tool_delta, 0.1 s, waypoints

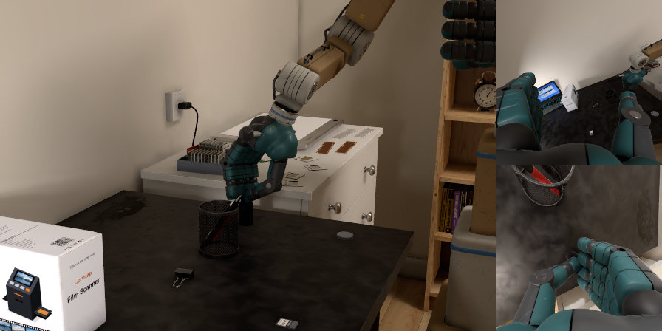R 1 461 1450, -39 92 7, -73 -36 59, 0, tips 0 -10 180, 43 7 183, 14 7 183, -14 7 183, -43 7 183. L 316 92 1007, -93 7 35, 35 39 85, 156, tips 0 97 180, 43 -93 183, 14 -93 183, -14 -93 183, -43 -93 183. Camera 1282, 0 27 96, 100 0 0

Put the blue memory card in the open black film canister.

R499500502508491498500t500510496i500496498m500496498r500494497l500496498 L500500501500500500500
